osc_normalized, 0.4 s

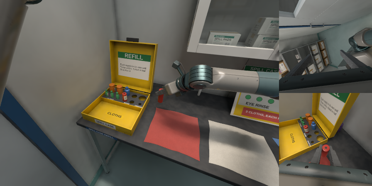R 647 -141 140, 62 35 -70, 50 -87 0, 28. L 48 290 666, -63 24 -73, 63 -39 -67, 128. Base. Head -2 36. Camera 142 -4 511, 81 -3 -59, -4 -100 0

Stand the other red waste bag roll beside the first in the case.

[0.110, 0.433, -0.004, -0.001, -0.005, 0.167, 0.62, 0.000, 0.000, 0.000, 0.000, 0.000, 0.000, -1.00, 0.000, 0.000, 0.000, 0.000, 0.000]
